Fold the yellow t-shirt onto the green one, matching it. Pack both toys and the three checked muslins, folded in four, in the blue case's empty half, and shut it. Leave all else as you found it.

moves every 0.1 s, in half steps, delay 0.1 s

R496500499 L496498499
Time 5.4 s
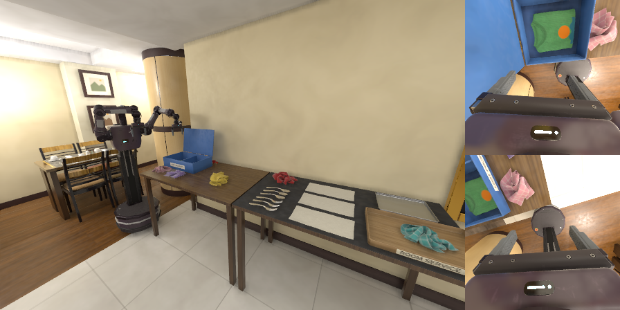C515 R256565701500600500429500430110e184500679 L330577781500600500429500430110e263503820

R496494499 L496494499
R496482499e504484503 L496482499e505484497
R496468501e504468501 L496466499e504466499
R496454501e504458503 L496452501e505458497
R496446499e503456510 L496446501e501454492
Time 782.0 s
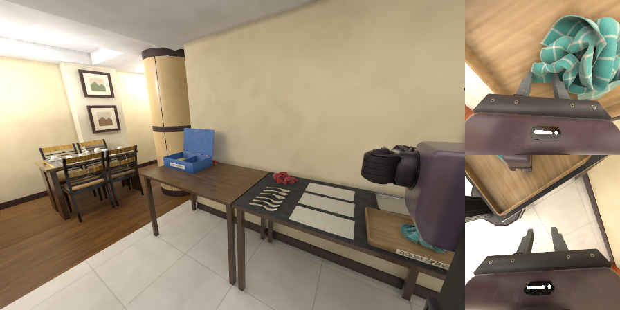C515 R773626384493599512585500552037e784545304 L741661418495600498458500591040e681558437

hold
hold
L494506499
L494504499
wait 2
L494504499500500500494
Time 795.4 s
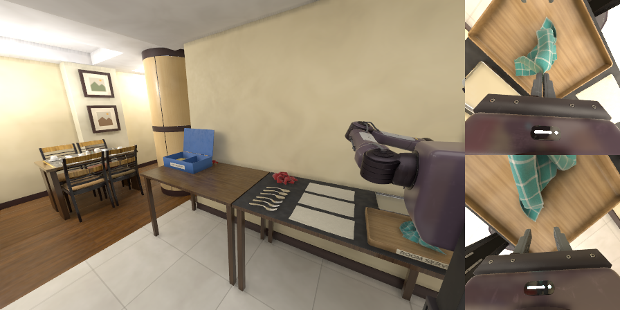C515 R732639406494598520596500528046e786541347 L719623443502599490402500480003e646533461

R490506503498510500497 L499500508500502500500
R483516508494522499500 L501504520498504500500
R478520511492526499500 L501506524498506500500
R478518511492526499500 L501504524498506500500
R479518509492526499497 L501504522500506500500
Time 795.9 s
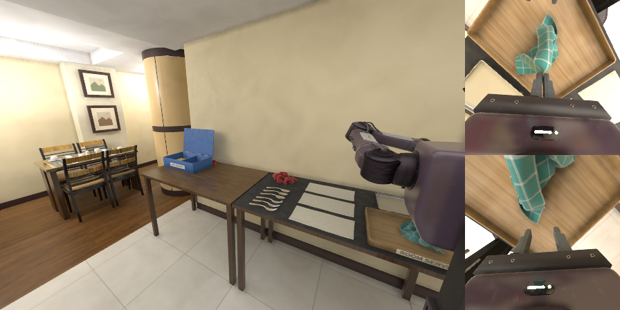C515 R729642408497599516599501512043e783544357 L719624447502599489401500484003e647534461

R479518509492526497495e477508553 L501504522500506500500
R479518507492524499500e475508549 L501504522500504498500
R481516507494522499500 L501502520500504498500
R487508504496514499500 L500502512
hold
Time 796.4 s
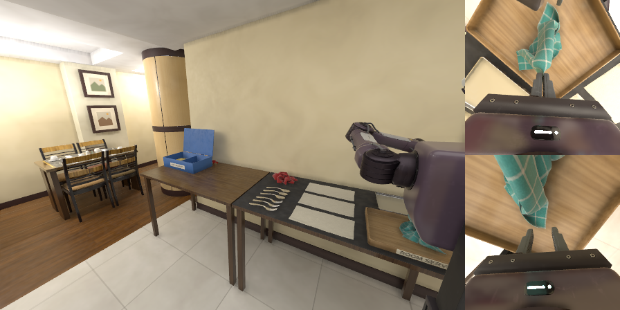C515 R724648411501600509599500489038e778546368 L720625454502599488401500489003e648534460

R498498498 L498498498500500500500
hold
hold
hold
R497514510498504500500
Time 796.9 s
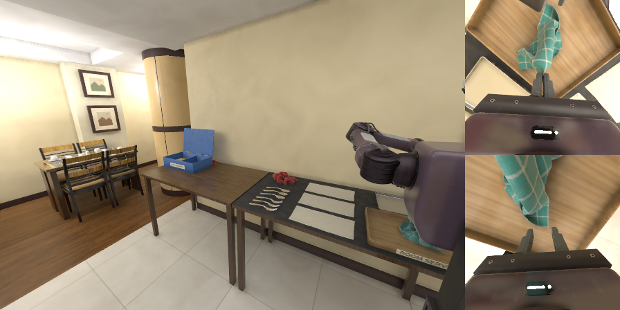C515 R724648411501600508599500489038e778546369 L720625454502599488401500489003e648534460

R495528522496506499497
R495532525496504501500
R493530523498504502500
R493524509498502500500
R497516494500500498497
